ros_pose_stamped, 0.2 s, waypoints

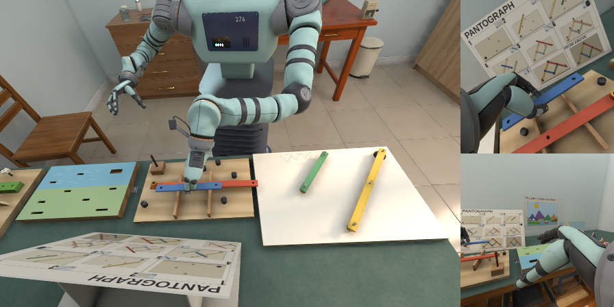R 358 -328 957, 61 55 -57, 79 -50 37, 81, tips 13 -10 103, 18 89 104, 3 90 105. L 608 -51 902, 5 -29 -95, -98 -18 0, 7, tips 13 -27 104, 13 -55 105, 5 -37 53. Base. Camera 887 139 1380, -64 -15 -75, -16 99 -7
right_pose: {position: {x: 0.3580, y: -0.3280, z: 0.9573}, orientation: {x: -0.732, y: -0.498, z: -0.461, w: 0.064}}
right_gripper: {position: 0.0806}
right_thumb: {thumb_x: 0.0126, thumb_y: -0.0103, thumb_z: 0.1033}
right_index: {index_x: 0.0178, index_y: 0.0890, index_z: 0.1043}
right_middle: {middle_x: 0.0034, middle_y: 0.0896, middle_z: 0.1053}
left_pose: {position: {x: 0.6078, y: -0.0510, z: 0.9022}, orientation: {x: 0.758, y: -0.634, z: 0.115, w: 0.097}}
left_gripper: {position: 0.0068}
left_thumb: {thumb_x: 0.0131, thumb_y: -0.0268, thumb_z: 0.1040}
left_index: {index_x: 0.0132, index_y: -0.0549, index_z: 0.1049}
left_middle: {middle_x: 0.0053, middle_y: -0.0375, middle_z: 0.0532}
base: {forward: 0.0000, left: 0.0000, turn_left: 0.000}

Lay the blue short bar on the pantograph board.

right_pose: {position: {x: 0.3579, y: -0.3281, z: 0.9573}, orientation: {x: -0.731, y: -0.498, z: -0.461, w: 0.064}}
left_pose: {position: {x: 0.6036, y: -0.0391, z: 0.9025}, orientation: {x: 0.750, y: -0.644, z: 0.113, w: 0.099}}
left_gripper: {position: 0.0000}
left_thumb: {thumb_x: 0.0131, thumb_y: -0.0328, thumb_z: 0.1024}
left_index: {index_x: 0.0142, index_y: -0.0489, index_z: 0.1034}
left_middle: {middle_x: 0.0053, middle_y: -0.0375, middle_z: 0.0531}
